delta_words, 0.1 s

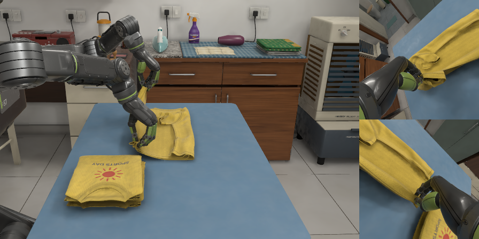R -116 467 987, -24 97 -1, 97 24 5, 0, tips 17 41 123, 22 56 125, 3 56 125, -12 51 121, -28 53 109. L -122 389 1285, -23 97 -1, -97 -23 -5, 0, tips 16 -46 122, 18 -59 126, 4 -53 124, -12 -50 122, -28 -51 109. Base. Camera 517, 1 37 93, 100 -2 0

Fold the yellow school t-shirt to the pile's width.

R right 5 down 1 tipleft 3 close 1t502527486i498485494m501492496r500500500l500500500 L right 21 down 4 away 1 tipleft 2t503477488i501520491m501506497r500500500l500500500 B500500500
